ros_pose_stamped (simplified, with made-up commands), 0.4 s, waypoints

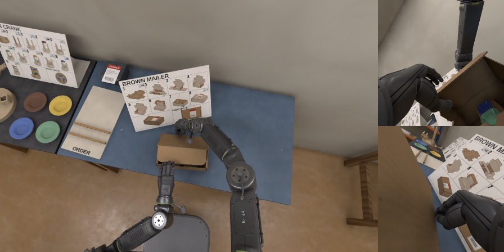R 612 29 76, -17 11 -98, 55 84 0, 0, tips 12 39 101, 20 43 106, 3 38 104, -10 38 102, -23 40 92. L 415 34 182, 83 1 -56, -56 -1 -83, 47, tips 13 -11 104, 18 -69 105, 3 -71 105, -11 -68 102, -24 -69 92. Base. Camera 262 -45 1098, 36 3 -93, 10 -100 1
right_pose: {position: {x: 0.6117, y: 0.0290, z: 0.0759}, orientation: {x: -0.283, y: -0.954, z: -0.031, w: 0.100}}
right_gripper: {position: 0.0000}
right_thumb: {thumb_x: 0.0123, thumb_y: 0.0392, thumb_z: 0.1005}
right_index: {index_x: 0.0199, index_y: 0.0432, index_z: 0.1059}
right_middle: {middle_x: 0.0030, middle_y: 0.0384, middle_z: 0.1039}
right_ring: {ring_x: -0.0103, ring_y: 0.0381, ring_z: 0.1021}
right_little: {little_x: -0.0229, little_y: 0.0398, little_z: 0.0919}
left_pose: {position: {x: 0.4149, y: 0.0340, z: 0.1816}, orientation: {x: -0.630, y: 0.618, z: -0.331, w: 0.335}}
left_gripper: {position: 0.0465}
left_thumb: {thumb_x: 0.0126, thumb_y: -0.0109, thumb_z: 0.1042}
left_index: {index_x: 0.0176, index_y: -0.0689, index_z: 0.1050}
left_middle: {middle_x: 0.0031, middle_y: -0.0711, middle_z: 0.1045}
left_ring: {ring_x: -0.0106, ring_y: -0.0676, ring_z: 0.1021}
left_little: {little_x: -0.0236, little_y: -0.0695, little_z: 0.0919}
base: {forward: 0.0000, left: 0.0000, turn_left: 0.000}

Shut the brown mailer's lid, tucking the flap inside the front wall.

right_pose: {position: {x: 0.6118, y: 0.0290, z: 0.0760}, orientation: {x: -0.283, y: -0.953, z: -0.031, w: 0.100}}
right_gripper: {position: 0.0003}
right_thumb: {thumb_x: 0.0103, thumb_y: 0.0361, thumb_z: 0.1005}
right_index: {index_x: 0.0193, index_y: 0.0417, index_z: 0.1057}
right_middle: {middle_x: 0.0028, middle_y: 0.0398, middle_z: 0.1045}
right_little: {little_x: -0.0229, little_y: 0.0397, little_z: 0.0918}
left_pose: {position: {x: 0.4734, y: 0.0353, z: 0.2462}, orientation: {x: -0.658, y: 0.646, z: -0.269, w: 0.278}}
left_gripper: {position: 0.0449}
left_thumb: {thumb_x: 0.0120, thumb_y: -0.0101, thumb_z: 0.1042}
left_index: {index_x: 0.0174, index_y: -0.0687, index_z: 0.1050}
left_middle: {middle_x: 0.0031, middle_y: -0.0678, middle_z: 0.1046}
left_ring: {ring_x: -0.0107, ring_y: -0.0680, ring_z: 0.1020}
left_little: {little_x: -0.0237, little_y: -0.0699, little_z: 0.0921}
base: {forward: 0.0001, left: 0.0001, turn_left: 0.000}
